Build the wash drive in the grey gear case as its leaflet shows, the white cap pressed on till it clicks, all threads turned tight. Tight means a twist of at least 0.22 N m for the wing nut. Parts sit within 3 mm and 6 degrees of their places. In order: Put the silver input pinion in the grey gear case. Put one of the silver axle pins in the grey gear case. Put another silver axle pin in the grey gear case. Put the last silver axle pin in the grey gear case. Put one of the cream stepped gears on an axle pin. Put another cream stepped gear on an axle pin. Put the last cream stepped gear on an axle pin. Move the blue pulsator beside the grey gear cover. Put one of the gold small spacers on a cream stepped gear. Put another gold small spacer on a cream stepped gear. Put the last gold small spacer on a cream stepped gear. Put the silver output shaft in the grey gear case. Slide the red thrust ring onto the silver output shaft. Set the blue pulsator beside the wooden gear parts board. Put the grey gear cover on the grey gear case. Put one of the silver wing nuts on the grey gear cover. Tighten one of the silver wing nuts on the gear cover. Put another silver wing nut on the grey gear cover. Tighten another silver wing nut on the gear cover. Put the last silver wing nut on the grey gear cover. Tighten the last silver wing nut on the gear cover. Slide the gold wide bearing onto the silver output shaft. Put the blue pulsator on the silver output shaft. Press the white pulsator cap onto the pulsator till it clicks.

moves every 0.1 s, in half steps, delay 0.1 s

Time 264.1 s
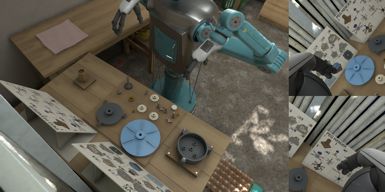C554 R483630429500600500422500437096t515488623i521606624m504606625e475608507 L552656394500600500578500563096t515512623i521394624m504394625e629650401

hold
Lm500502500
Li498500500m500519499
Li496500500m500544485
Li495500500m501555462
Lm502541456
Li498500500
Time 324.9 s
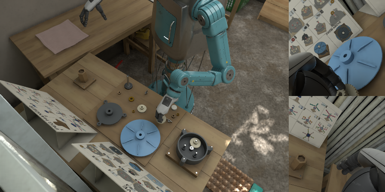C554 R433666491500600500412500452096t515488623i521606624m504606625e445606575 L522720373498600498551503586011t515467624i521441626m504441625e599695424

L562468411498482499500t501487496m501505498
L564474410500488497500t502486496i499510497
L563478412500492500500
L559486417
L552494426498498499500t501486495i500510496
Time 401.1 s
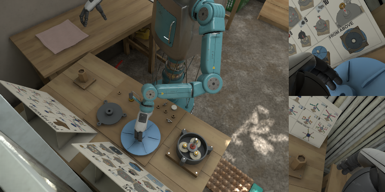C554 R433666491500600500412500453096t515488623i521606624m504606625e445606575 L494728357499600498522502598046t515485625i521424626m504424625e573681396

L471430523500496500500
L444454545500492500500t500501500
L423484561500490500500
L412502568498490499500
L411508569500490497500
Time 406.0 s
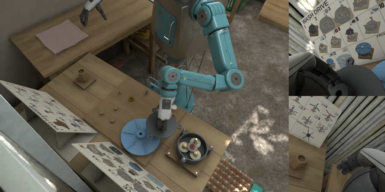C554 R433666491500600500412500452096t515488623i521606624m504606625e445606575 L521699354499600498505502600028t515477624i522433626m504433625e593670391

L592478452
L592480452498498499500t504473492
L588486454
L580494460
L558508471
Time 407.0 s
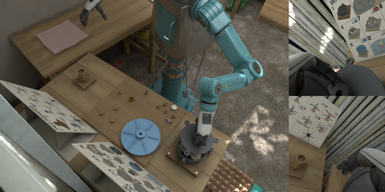C554 R433666491500600500412500453096t515488623i521606624m504606625e445606575 L554696337499600498504502600028t515477625i522433626m504434625e614669403

hold
L500500500
L500504500
L502510501500502500500
L502516501
L500524500
L498532499
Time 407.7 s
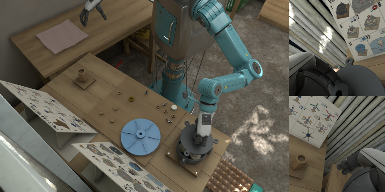C554 R433666491500600500412500453096t515488623i521606624m504606625e445606575 L554699337499600498505502600028t515477625i522433626m504434625e614670404

L498540499
L500546500e502508510
L500538500
L497526500
L497514500
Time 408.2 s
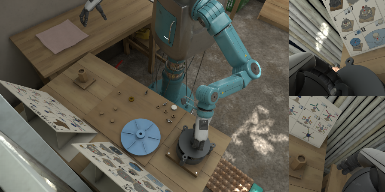C554 R433666491500600500412500453096t515488623i521606624m504606625e445606575 L554709337500600498505502600028t515477625i522433626m504434625e615672406

hold
hold
hold
L502500501
L503504500
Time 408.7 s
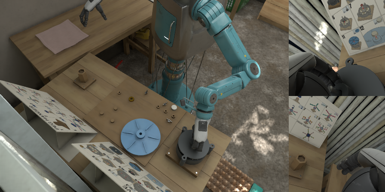C554 R433666491500600500412500453096t515488623i521606624m504606625e445606575 L554711337499600498505502600028t515477625i522433626m504434625e614673406

L503508500t505473491i498519493
L500510500
L500510500
L500510500
L500512500
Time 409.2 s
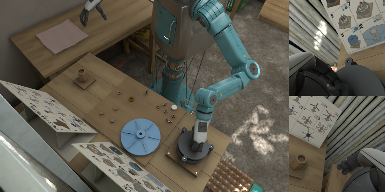C554 R433666491500600500412500453096t515488623i521606624m504606625e445606575 L554713337499600498506502600028t516477624i521433626m504434625e614674407

L500512500500498500500
L500510500
L500510500
hold
L500502500
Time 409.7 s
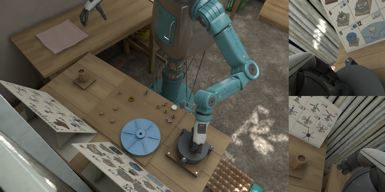C554 R433666491500600500412500453096t515488623i521606624m504606625e445606575 L554716337499600498505502600028t516477624i521433626m504434625e614675408

Lt503473492
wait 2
Lt502486497i500510498m500504499
Lt501500500i500500501m500501500
Lt500501500i500499500m500499500
L500498500t500501500i500499500m500498500
L500496500t500501499i500498499m500498499
L500492500t500502500i500498500m500497500
L500480500t500507500i500491499m500492500
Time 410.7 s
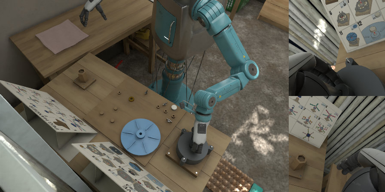C554 R433666491500600500412500453096t515488623i521606624m504606625e445606575 L554716337499600498505502600034t515480624i521430626m504431625e614675408

L502466501t500510500i500489499m500489500
L502450501t500506500i500491500m500491500
L500440500
L500442500i500499500m500498500e503478481
L500450500
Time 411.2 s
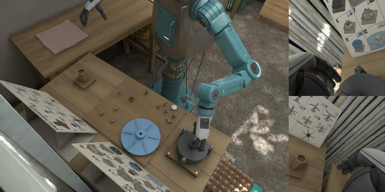C554 R433666491500600500412500453096t515488623i521606624m504606625e445606575 L554704337499600497505503600053t515488624i521419626m504420625e614672405

L500470500
L498488499
hold
hold
hold
Lt500502501i499496501m500505498
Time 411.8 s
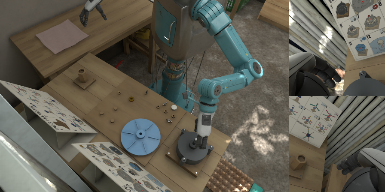C554 R433666491500600500412500453096t515488623i521606624m504606625e445606575 L554699337499600498505502600053t515488624i521419625m504419625e615669403

Lt500510501i498488501m500518489
Lt500518500i496482500m501531472
Lt500521498i495482498m502531458
Li496487497m502516465
Lt500508498i498493498m501506478
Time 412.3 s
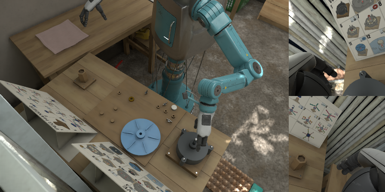C554 R433666491500600500412500453096t515488623i521606624m504606625e445606575 L554699337499600498505503600066t515508624i517399625m506454589e614669403

hold
Lm500501496
hold
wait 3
L492492516500506500500t500493502i500508502
L483488533500510500500t500487502i500514502
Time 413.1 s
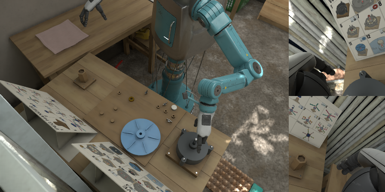C554 R433666491500600500412500453096t515488623i521606624m504606625e445606575 L554699337499600498505502600072t515512623i515394624m506456574e615669403

L477500546500512500500t500484501i500516501
L472518552500514500500i500512500
L471530554500512500500t500491500i500511500
L472532552500510500500t500489500i500512500e506510515
L473534551502508501500t500487500i500512500e504508514
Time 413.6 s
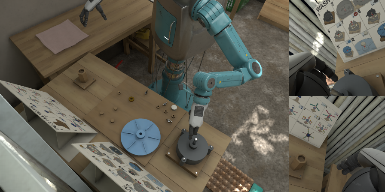C554 R433666491500600500412500453096t515488623i521606624m504606625e445606575 L548701349499600497515503599044t515495625i516414625m506456574e616672407

L473536551502506501500i500512500
L473538551500504500500t500491500i500511500
L475538549500504500500t500491500i500505500
L476540548t500494500
L474542546t500495499i500508498m500500499
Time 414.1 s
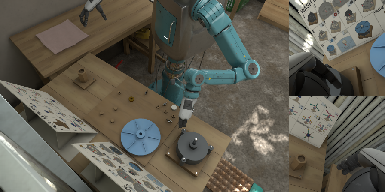C554 R433666491500600500412500453096t515488623i521606624m504606625e445606575 L541711363499600497521503598020t515479625i516431626m506456574e616676410

L474544546t500499500i500502500m501500500
L476546545t500497499i500503499m501500500
L478548542500502500500t501487497i501510497m500500498e488520514
L480550536t500499500i499500500m499500500
L485548527t500493499i500506499m499500499
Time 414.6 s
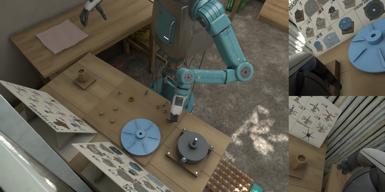C554 R433666491500600500412500453096t515488623i521606624m504606625e445606575 L534723375499600497522503598010t516472624i516437624m507456574e612682415

L492542516t499505502i499493502m500500501
L496526507m500500501
hold
Lt500502500
hold
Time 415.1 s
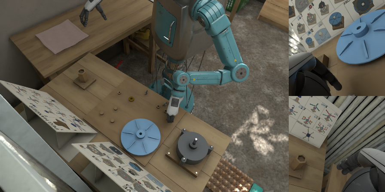C554 R433666491500600500412500453096t515488623i521606624m504606625e445606575 L532731379499600497522503598012t515473625i515434625m506456574e611686418

L500502500
L502514501
L502528501
L501532498
L500526500
L500514500
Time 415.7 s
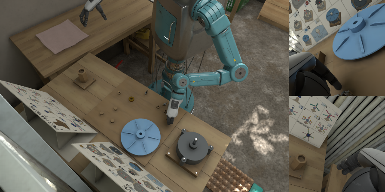C554 R433666491500600500412500453096t515488623i521606624m504606625e445606575 L532737379499600497522503598013t515473624i515434625m506456574e611687420

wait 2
Lt500497500i500502500
Lt500494500i500504500
Li500505500
Lt500495500i500505500
Lt500496500i500505500
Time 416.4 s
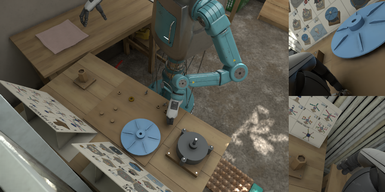C554 R433666491500600500412500453096t515488623i521606624m504606625e445606575 L532738379499600497522503598007t515469624i515437625m506456574e611687420

Lt500496500i501505500
Lt500500499i500501500
Lt501496498i501505498m500500499
Lt501492497i501508497m500500497
Lt501489497i502510496
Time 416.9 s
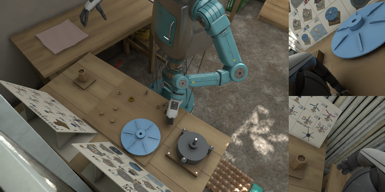C554 R433666491500600500412500453096t515488623i521606624m504606625e445606575 L532738379499600497522503598003t515467624i516440626m506456574e611687420

Lm500500497
Lm500500497
Lm500500497
Lm500500497
hold
L500498500m500500497
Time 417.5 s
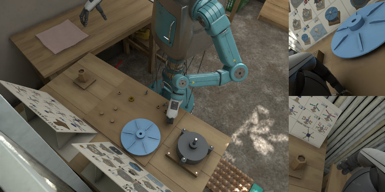C554 R433666491500600500412500453096t515488623i521606624m504606625e445606575 L532738379499600497522503598001t515465624i516441625m506456568e611687420

L500482497
L502462491
L506446471500496500500m500500497e502480470
L510438448500494500500
L512438429500494500500
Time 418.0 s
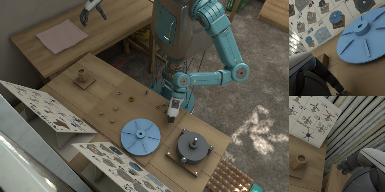C554 R433666491500600500412500453096t515488623i521606624m504606625e445606575 L533731376499600497521503598001t515465624i516441625m506456565e611685417

L513442419501492498500
L515448413
L516452409500496500500
L516458406499496502500e491468461
L516462406499496502500e489466460
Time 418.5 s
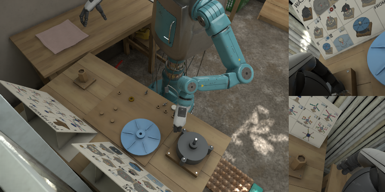C554 R433666491500600500412500453096t515488623i521606624m504606625e445606575 L537716355500600498516502599001t515465624i516441625m506456563e609678406

L516466406
L516472406
L516484412498498499500
L514496423
L508510447
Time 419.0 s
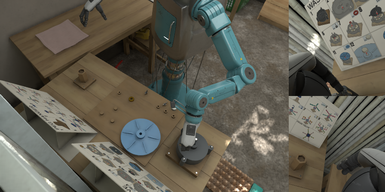C554 R433666491500600500412500453096t515488623i521606624m504606625e445606575 L541708329499600498513502599001t515465624i516441625m506456563e605670396

L504522470
L503518487t502490497m500499499
hold
hold
L499500502
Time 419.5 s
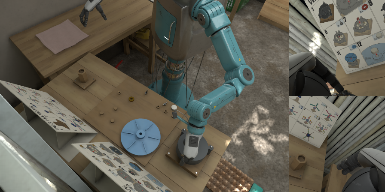C554 R433666491500600500412500453096t515488623i521606624m504606625e445606575 L542711321500600498513502599002t516465624i516441625m507455562e602669394

hold
L500504500
L500508500
L500510500
L500510500
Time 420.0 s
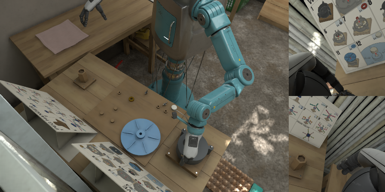C554 R433666491500600500412500453096t515488623i521606624m504606625e445606575 L542712321500600497513503599002t516465624i516441625m507455562e602669394

L500510500i501508498
L500510500
L500510500
L500510500
L500510500
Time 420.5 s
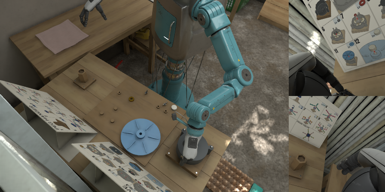C554 R433666491500600500412500453096t515488623i521606624m504606625e445606575 L542715321500600497513503599002t516465624i516441625m507455562e601670395

L500508500
L500504500
L500502500
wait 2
Lt501496499i500505499
L500498500502498501500t500501500i500501500
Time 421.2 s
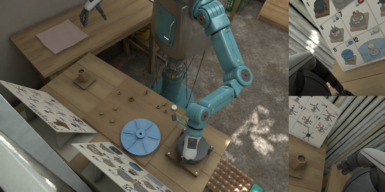C554 R433666491500600500412500453096t515488623i521606624m504606625e445606575 L542716321500600497513503599002t516465624i516441625m507455562e601671395

L500494500502484501500i500499500
L499494502500470500500t500502500i500499500
L499496502498464499500t500502500i500498500
L499498502500464500500t500503500i500497500
L500500500500464500500t500508500i500491499m500501504
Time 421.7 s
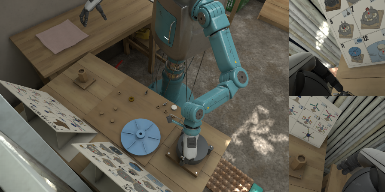C554 R433666491500600500412500453096t515488623i521606624m504606625e445606575 L542715322500600497491503600006t516468624i516438626m507455562e597673395

L502502501501462498500t500513500i500488499
L510502506501462498500i499490500m500501509e475504495
L518500513500464500500m500501507
L516500521500464500500m500500506
L505500528500464500500m500500503
